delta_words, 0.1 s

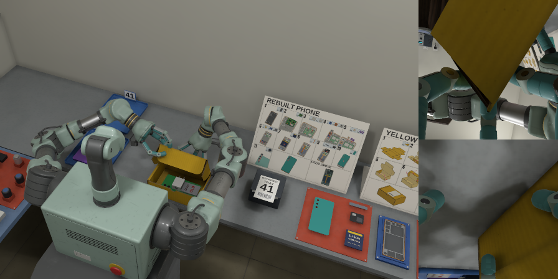R -4 1305 1179, -34 93 -14, -33 -26 -91, 97, tips 0 -57 147, 49 28 147, -49 28 147. L -91 1165 1108, 81 41 -42, 12 59 80, 30, tips 0 28 144, 17 -14 143, -16 -9 141. Base. Camera 2151, 4 71 71, 100 -6 0

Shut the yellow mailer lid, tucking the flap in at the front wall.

R right 0 open 1t500500500i501500500m500500500 L left 9 down 21 near 21 tipaway 18 cw 1 tipright 4 close 16t500494500i498506500m502501501 B500500500
